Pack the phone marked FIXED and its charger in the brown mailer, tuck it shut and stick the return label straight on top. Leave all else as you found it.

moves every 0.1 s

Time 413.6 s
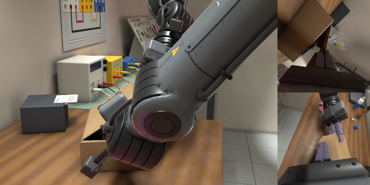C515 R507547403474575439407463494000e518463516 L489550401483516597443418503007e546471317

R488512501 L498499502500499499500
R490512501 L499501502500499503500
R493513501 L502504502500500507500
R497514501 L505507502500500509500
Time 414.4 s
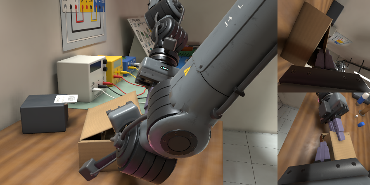C515 R504557403475576440407464493000e520467513 L491555401479512597465407504007e548474320

R502502501
L502502500
hold
hold
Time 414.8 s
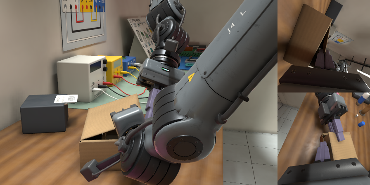C515 R505558404475576440407464493000e520467513 L491556402478512597469405504007e548475321

R505496501
R509490501
R509482501
R504477502500500499500
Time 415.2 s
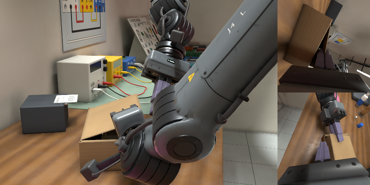C515 R508552404475576440407464493000e520466515 L491556402478512597469405504007e548475321

R490483508500500496500
R477492516501500492500
R471496520501500490500
R471498519500500490500
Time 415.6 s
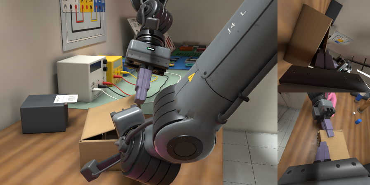C515 R498548411484579440403476493000e517459520 L491556402478512597469405504007e548475321

R477505512500500494500
R484512503 L501501500500501500510
R492509498 L500500500500501500509
L500498498
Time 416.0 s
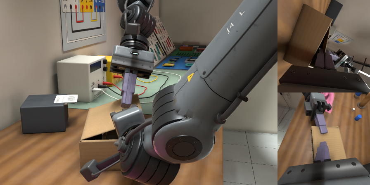C515 R492551413487579440402479493000e516458519 L491556401479512597469405505007e548475321

L502497490
L504496480
R500501500 L506496471
L507496468
